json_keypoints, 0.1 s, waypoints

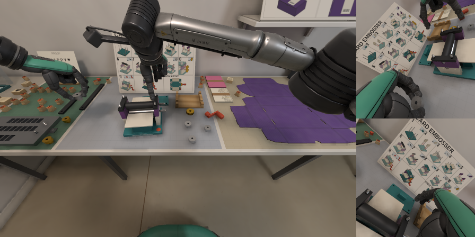R 567 87 164, 1 0 -100, 100 10 1, 96, tips 16 -9 124, 24 103 125, 6 105 125, -10 40 66, -22 39 60. L 538 343 151, -1 0 -100, -80 60 0, 19, tips 15 -29 124, 24 -61 125, 6 -63 125, -10 -43 56, -22 -42 51. Base. Head 0 32. Camera 198 0 388, 69 0 -72, 0 -100 0
{"right": {"points": [566.3, 87.1, 283.6, 509.3, 81.2, 163.3, 624.7, 92.7, 163.9], "thumb": [15.6, -9.0, 123.8], "index": [23.6, 102.5, 124.9], "middle": [6.3, 104.9, 125.3], "ring": [-9.7, 40.5, 65.6], "little": [-21.7, 38.9, 59.7]}, "left": {"points": [538.9, 343.4, 271.4, 522.8, 355.0, 151.5, 553.6, 331.8, 151.3], "thumb": [15.3, -28.7, 124.2], "index": [23.5, -61.3, 125.0], "middle": [5.9, -63.2, 124.7], "ring": [-9.9, -43.0, 55.8], "little": [-21.8, -41.8, 51.0]}, "base": [0.0, 0.0, 0.000], "head": [-0.001, 0.553]}

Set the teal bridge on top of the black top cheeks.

{"right": {"points": [610.6, 98.1, 282.3, 565.7, 93.4, 162.0, 657.4, 102.6, 162.6], "thumb": [14.6, 5.8, 124.2], "index": [23.6, 88.8, 125.4], "middle": [6.3, 92.6, 125.3], "ring": [-9.8, 40.2, 66.1], "little": [-21.5, 38.8, 59.8]}, "left": {"points": [539.9, 343.8, 271.9, 528.9, 350.5, 152.0, 547.8, 336.3, 151.8], "thumb": [15.7, -44.9, 119.2], "index": [22.5, -55.2, 123.0], "middle": [5.6, -52.6, 120.1], "ring": [-10.0, -43.3, 55.7], "little": [-21.4, -41.7, 51.0]}, "base": [0.2, 0.4, 0.000], "head": [0.001, 0.553]}
